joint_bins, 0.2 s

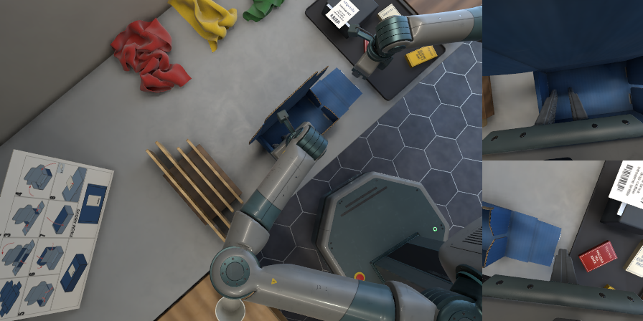R joints 75 19 -80 89 76 -95 48, 629 -47 796, 0 0 -100, 35 -94 0, 0. L joints 85 51 -101 118 68 -77 83, 567 271 777, 21 4 -98, 20 -98 0, 28. Torso joints 619. Base. Camera 492 464 1858, 9 -6 -99, -52 -85 0

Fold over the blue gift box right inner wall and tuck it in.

124 127 126 125 125 132 126 0 128 128 128 128 128 128 128 56 128 128 128 128
